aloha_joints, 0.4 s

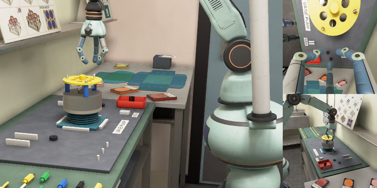R joints -3 19 90 0 63 28, 504 26 221, 1 1 -100, 90 -43 1, 38, tips 0 -27 146, 23 13 146, -24 13 146. Torso joints 286. Base. Camera 67 1431 465, 17 -95 -24, -98 -18 3
[-0.048, 0.327, 1.579, 0.000, 1.097, 0.491, 0.27, 0.000, -0.027, 0.146, 0.023, 0.013, 0.146, -0.024, 0.013, 0.146, 0.286, 0.000, 0.000, 0.000]

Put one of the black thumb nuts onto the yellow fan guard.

[0.096, 0.358, 1.612, 0.014, 1.037, -0.109, 0.27, 0.000, -0.027, 0.146, 0.024, 0.013, 0.146, -0.024, 0.014, 0.146, 0.286, 0.000, 0.000, 0.000]
